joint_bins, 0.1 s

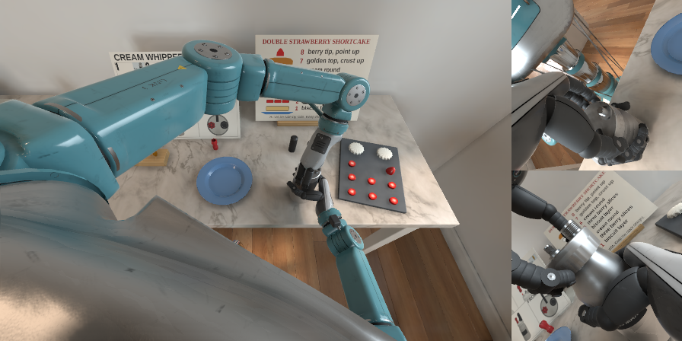R joints 11 -3 -29 60 128 -29 -42, 437 99 84, 3 100 -3, 100 -3 -1, 33, tips 15 21 122, 21 73 123, 4 64 123. L joints 80 9 -97 60 108 -93 -128, 435 70 147, 13 -1 -99, 99 3 13, 63, tips 27 -9 124, 22 -88 125, 3 -86 125. Torso joints 454. Base. Head 30 57. Camera 89 35 637, 47 27 -84, 50 -87 0

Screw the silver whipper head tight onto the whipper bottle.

128 128 128 128 128 128 128 50 128 128 128 128 128 128 128 128 128 129 129 128 129 128 128 129 238 125 133 127 128 127 128 129 125 128 128 128 128 128 128 128
